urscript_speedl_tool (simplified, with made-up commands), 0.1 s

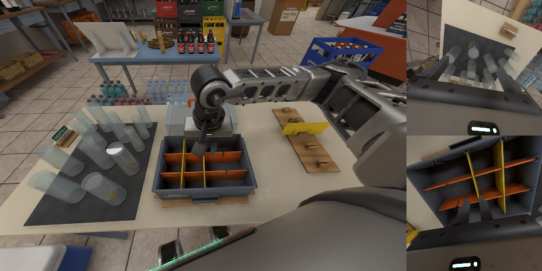R 11 342 222, 0 100 0, -100 0 -1, 22. L -474 186 215, 0 100 -1, -12 1 99, 110. Base. Head -19 50. Camera 460, 0 77 64, 100 0 0

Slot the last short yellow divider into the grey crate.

right: speedl(in_tool([-0.091, -0.192, -0.062, -0.01, -0.01, 0.73]), a=5)
right: rq_move(176)
left: speedl(in_tool([0.005, 0.118, -0.017, 0.00, 0.02, 0.23]), a=5)
left: rq_move(0)
set_base([0.000, 0.000, 0.00])
set_head([0.00, 0.00])
